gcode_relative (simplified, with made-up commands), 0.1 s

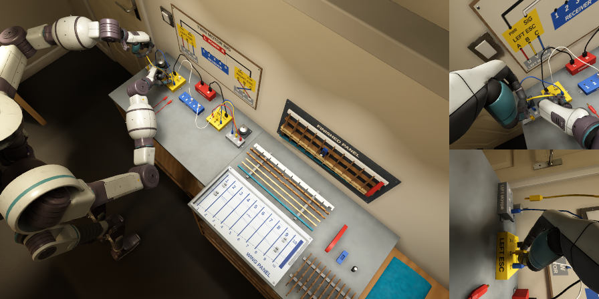R 842 182 50, 70 -30 -65, 55 81 21, 0, tips 21 45 152, 24 70 154, 9 56 80. L 789 254 226, 0 0 -100, -100 0 0, 0, tips 24 -50 135, 28 -65 136, 9 -56 79. Base. Camera 286 -821 1421, 30 31 -90, 70 -71 -1

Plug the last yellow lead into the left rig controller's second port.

T1 G91 G1 X0.2 Y-0.2 Z-0.8
